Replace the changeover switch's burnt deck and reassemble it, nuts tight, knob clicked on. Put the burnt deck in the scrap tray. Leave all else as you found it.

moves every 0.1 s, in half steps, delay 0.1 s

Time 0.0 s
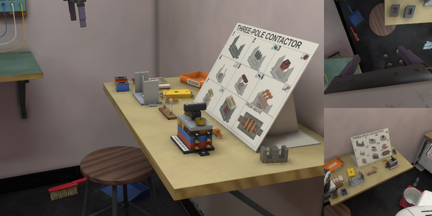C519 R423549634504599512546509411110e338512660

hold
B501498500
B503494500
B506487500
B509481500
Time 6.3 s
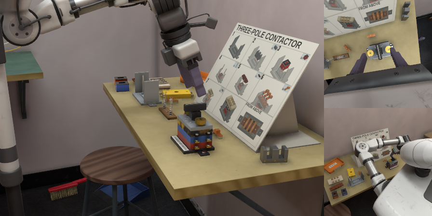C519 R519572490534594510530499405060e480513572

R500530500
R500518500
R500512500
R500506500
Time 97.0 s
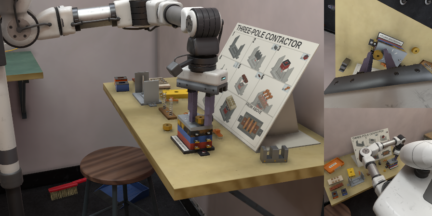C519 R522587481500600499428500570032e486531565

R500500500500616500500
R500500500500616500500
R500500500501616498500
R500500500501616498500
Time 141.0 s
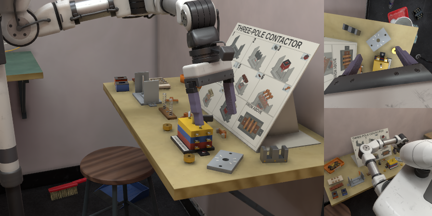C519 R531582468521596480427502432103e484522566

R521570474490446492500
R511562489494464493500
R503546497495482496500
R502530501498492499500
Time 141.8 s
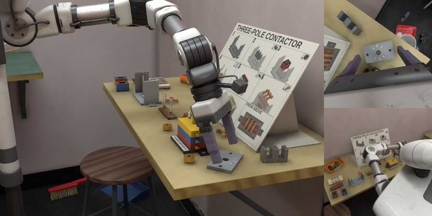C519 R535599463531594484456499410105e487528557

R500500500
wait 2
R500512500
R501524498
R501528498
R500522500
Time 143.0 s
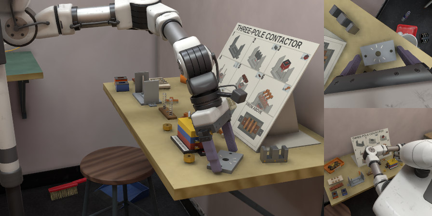C519 R535604463531594484455499410105e487531556

hold
hold
hold
hold
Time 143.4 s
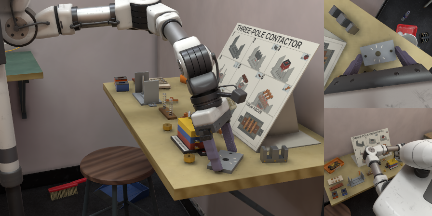C519 R535604463531594484455499411092e487531556

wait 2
R500486500500500500490
R500470500500498500500
R500452500500494500500
R499442504500488500500
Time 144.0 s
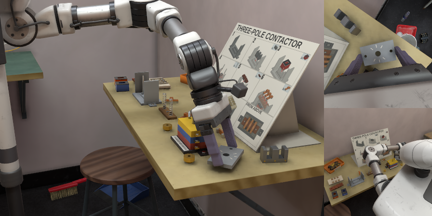C519 R535600463531594484456499410092e487529557

R496428511501474503500
R489420519500460504500
R477424538501450503500
R467436560504444501500
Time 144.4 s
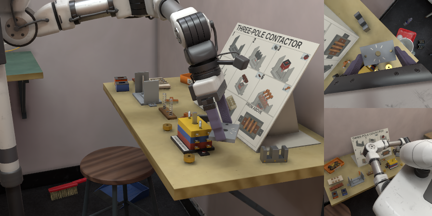C519 R533585466532594491476499403092e486521557

R456460578502442501500
R449484585501444498500
R450504582501452498500
R460512566501464498500
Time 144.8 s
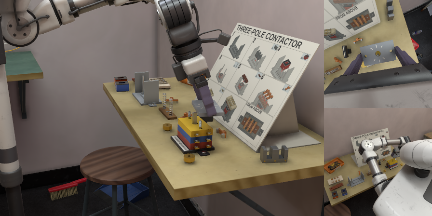C519 R524578482534594505516499401092e482511565

R474518541502478501500
R486522520
R495516507500498500500
hold
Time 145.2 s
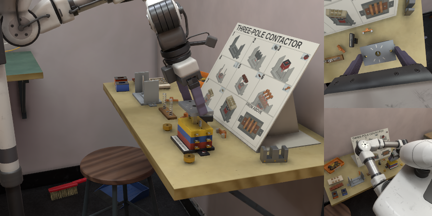C519 R519581490533594510529500404092e479509570

hold
hold
R500502500
R500506500
R500510500
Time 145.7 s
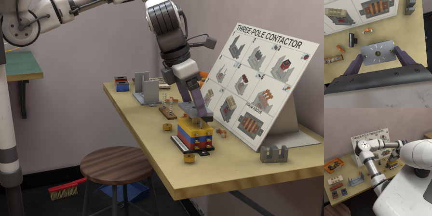C519 R519582490534594509529499404092e479510571

R500512500
R500512500
R500512500
R500510500
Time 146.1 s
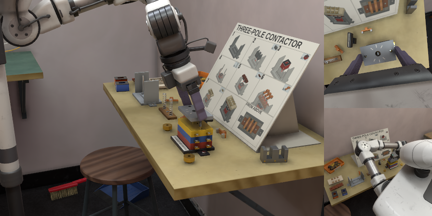C519 R519584490534594509529499404092e480511571

R500510500
R500510500
R500512500
R500512500
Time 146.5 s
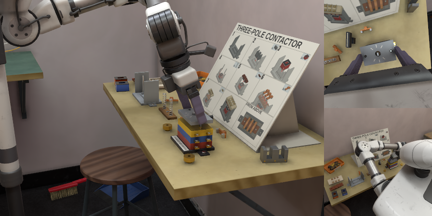C519 R519586490534594510529499404092e480512571

R500512500
R500512500
R500510500
R500508500
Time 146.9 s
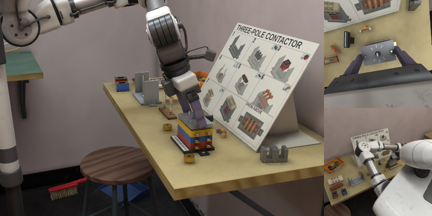C519 R519589490534594510529499404092e481513570

hold
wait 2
R500500500502500501510
R500500500502500501509
hold
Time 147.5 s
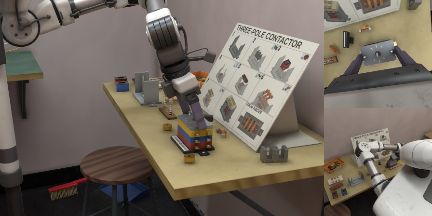C519 R519590489534594510529499404092e481514570

hold
hold
hold
R500492500
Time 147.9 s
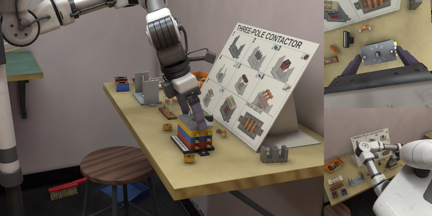C519 R519590489534594510529500404101e481514570

R500476500
R498462506501504503495
R490456515502514505500
R476462536508536514483
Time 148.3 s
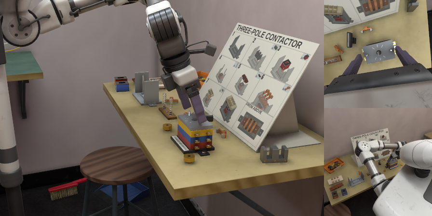C519 R519584490533594510527501404096e480511571

R460476562512564524500
R448496577514586531479
R445514580511596534500
R449536568507598533479
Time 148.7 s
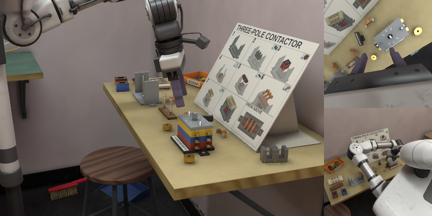C519 R510580503520598505478509403061e474509584

R461560554504594529500
R473568533500578523493
R485562516498552516500
R494546504499528508500
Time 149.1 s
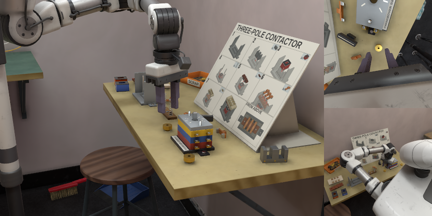C519 R503592513502600500425502434039e470520597

R499530502
R500516500
hold
hold
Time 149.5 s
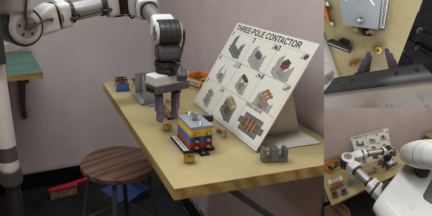C519 R502598513500600500420500440039e470524597

hold
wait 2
R503514499
R503526499
R501532498e505524498
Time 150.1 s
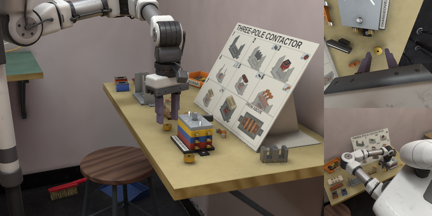C519 R502600513500600500420500439039e471525597

R500528500
R500518500
hold
hold
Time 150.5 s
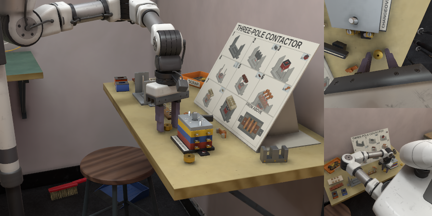C519 R503604513500600500420500439039e471529597

R500500500500500500475
hold
hold
hold
hold
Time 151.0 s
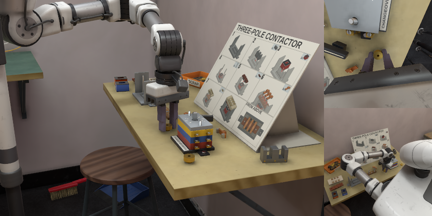C519 R503604513500600500420500439025e472529597

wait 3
R500482500
R500466500500496500500
R500454500500480500500
R500450500500460500500
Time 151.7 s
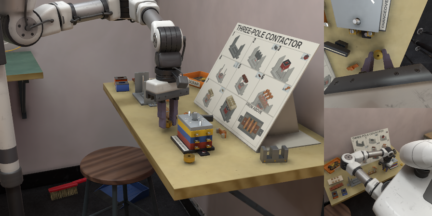C519 R503601513500600500421500439025e471527597

R503446499500432500500
R503446497500408500500
R507448494500396500500
R509452488500394500500
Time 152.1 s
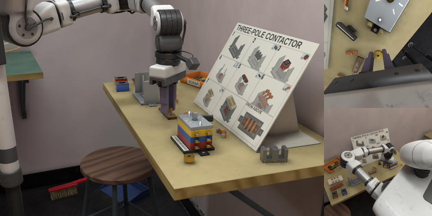C519 R503590513500600500456500410025e470520597

R512458485499394502500
R517462483499394502500
R524470477502394501500
R528480470502394501500e521498467
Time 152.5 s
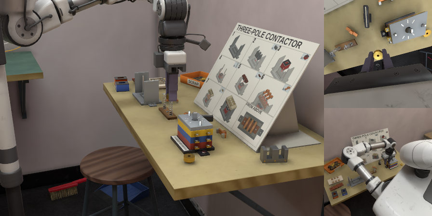C519 R506581510500600499531499405025e469511593

R532492465500394500500e525514467
R535502464500394500500e523506462
R535510464501406498500
R532518467501422498500
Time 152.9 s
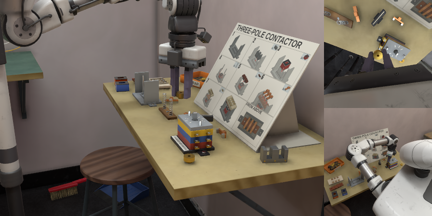C519 R512579503499600500588500452025e474510585

R520526480500454500500
R507528492500482500500
R500518500
R500506500
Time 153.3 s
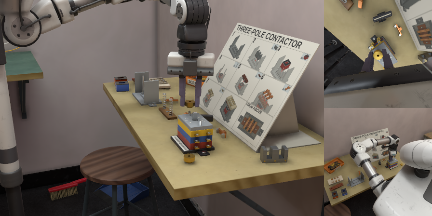C519 R516583498500600500599500488025e477511579

hold
hold
R498502499500498500500
R498506499500496500500
R500508500500496500500
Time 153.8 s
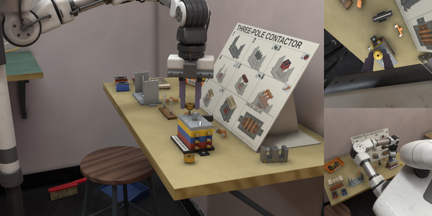C519 R516584498500600500599500488025e477511579

R500510500
R500510500
R500510500
R500506500
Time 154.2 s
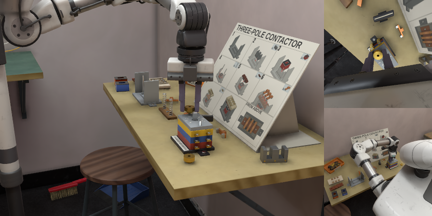C519 R516586498500600500599500490025e477512579

hold
hold
R500502500500546500500
R500502500500592500500
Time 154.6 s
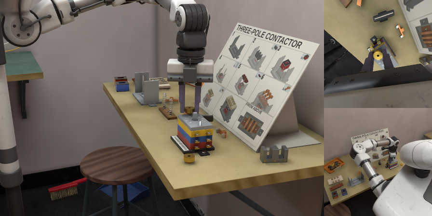C519 R516587498500600500599500487025e477512579

R500502500500614500500
R500502500500618500500
R500502500500618500500
R499502502500618500500
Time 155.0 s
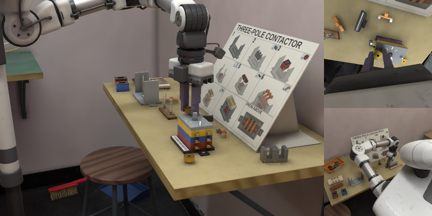C519 R516587498500600500559500419025e478516580

R499502502500616500500
R499502502500616500500
R499502502500616500500
R499502502500618500500
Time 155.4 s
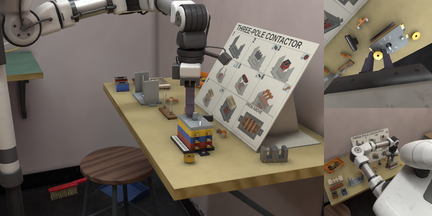C519 R516587498500600500480500402025e479520581

R499502502500618500500
R499502502500616500500
R499502504500616500500
R499502504500616500500
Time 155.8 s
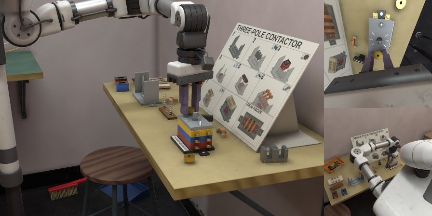C519 R516587498501600500414500449025e479524581

R500502504500616500500
R500502504500616500500
R500502504500616500500
R500500504500616500500
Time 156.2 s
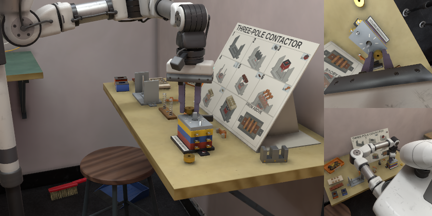C519 R516587498500600500405501530025e480526582

R501500503500616500500
R501500503500616500500
R503500503500618500500
R503500503500616500500
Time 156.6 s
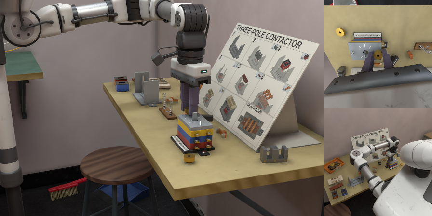C519 R516587498500600500459500591025e480529582

R503500503500616500500
R503500503500616500500
R501500503500616500500
R502500501500608500510
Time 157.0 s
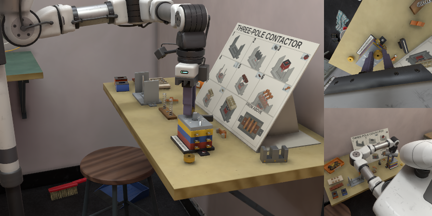C519 R516587498500600500540500592025e480531582

R502500501500570500507
R502500501500528500500
hold
hold
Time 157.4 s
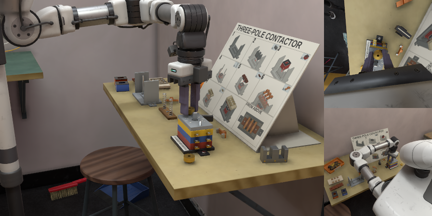C519 R516587498500600500574500567025e480531582

hold
hold
hold
hold
hold
